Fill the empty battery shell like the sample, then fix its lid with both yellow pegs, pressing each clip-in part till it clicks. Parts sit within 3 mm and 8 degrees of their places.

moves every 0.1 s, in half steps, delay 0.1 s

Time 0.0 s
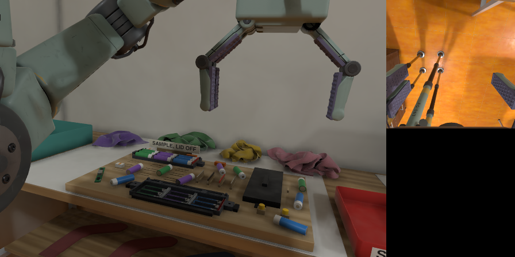C512 R520508318500600500597500474120e461478379

hold
B500497500
B501489500
B502479500
B502472500
B502470500
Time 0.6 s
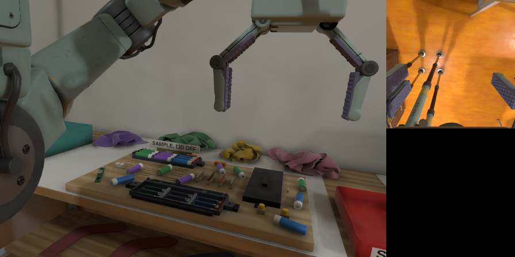C512 R526508317500600500597500474120e465478378

B502473500
B502482500
hold
hold
hold
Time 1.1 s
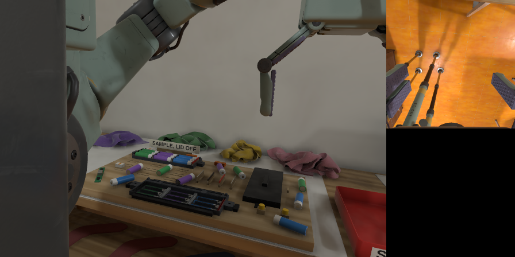C512 R536509315500600500597500474120e477478376

hold
hold
hold
R499500502500500500460
R491500511500496500460
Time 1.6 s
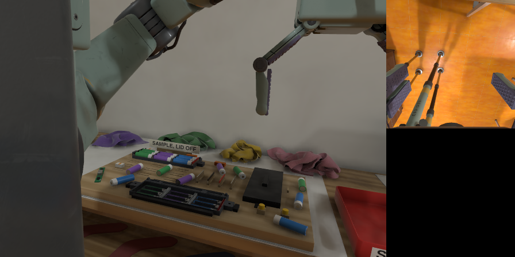C512 R535508315500600500597500474120e476478376

R480500528500490500460
R461500556500480500460
R445500579500472500460
R431500596500466500460e379522516
R425500606500464500460e356510500
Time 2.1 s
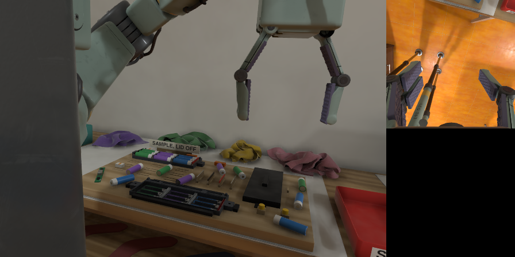C512 R526508328501600500599499490084e464481380

R422500609502462501460e347494477
R422500609500462503460e361498468
R422500609500462503460e369496456
R421500611502462501500e387500453
R421504611502460501500e395492442
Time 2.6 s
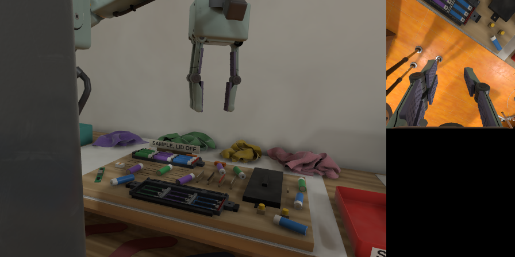C512 R505509357500600499597500524039e427483375

R422512609502460501500e415496447
R423532612502462501500e429516461
R423554612502462501500e434512457
R424570611502462501500e444514461
R422578609502462501500e454528474
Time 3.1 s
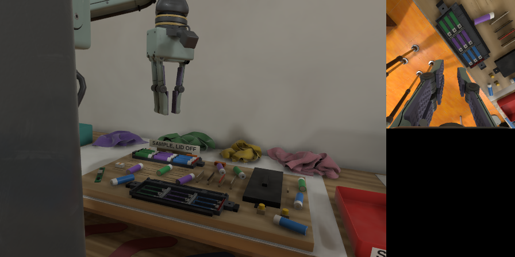C512 R485517385500600499583501556021e404485363

R423584612503460500500
R423586615504460501500
R421586614503460503500
R421586614502462501500
R424584611503462500500
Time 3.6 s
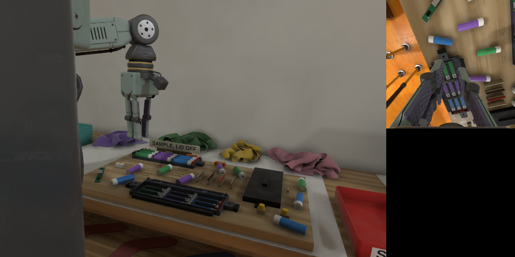C512 R466536411500600499560501580021e395495359

R424586611502462501500
R435578597503466503500
R449566580503474503500
R463546555504482501500
R480528535503488500500
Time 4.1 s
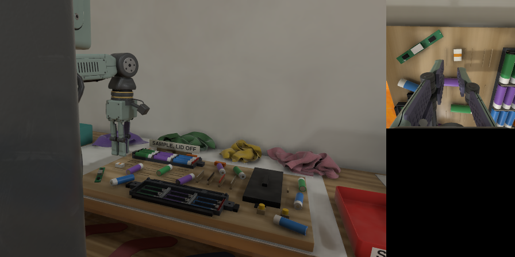C512 R447557438500600499532501595021e397505363

R493516518
R499506507
hold
R500500500502500501500
hold
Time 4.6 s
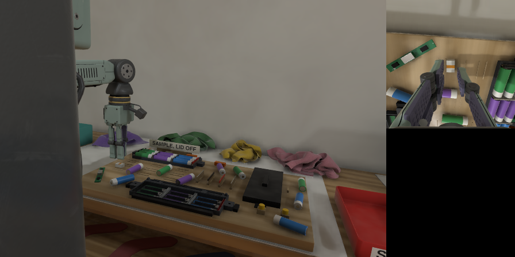C512 R445560441500600500529500596021e398507365

hold
hold
R500508500
R500516500500502500500
R500524500
R500528500
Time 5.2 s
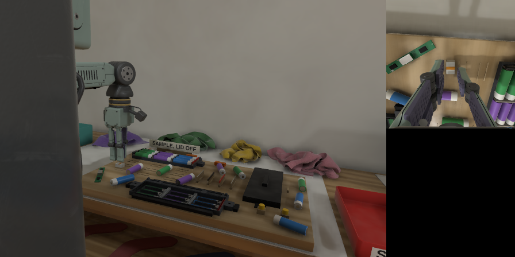C512 R445562441500600500529500596021e397508365

R500524500
R500516500500500500486
R500506500
R500504500
hold
